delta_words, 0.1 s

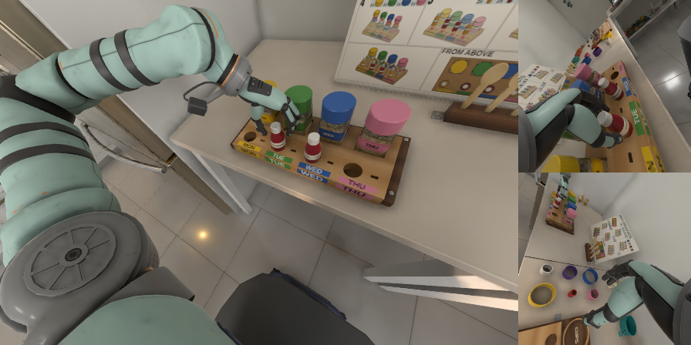R 600 58 -68, 0 100 0, -28 0 96, 64, tips 12 1 105, 18 78 105, 4 78 105. L -19 269 266, 2 100 -1, -99 2 14, 40, tips 12 -13 105, 18 -65 106, 3 -65 105. Base. Head 33 40. Camera 1149, -17 84 52, 98 20 0

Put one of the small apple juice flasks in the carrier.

R right 0 tipaway 0 open 1t500500500i500500500 L left 2 up 46 away 12 tipaway 1 ccw 5 close 1t500500500i500500500m500500500 B500500500
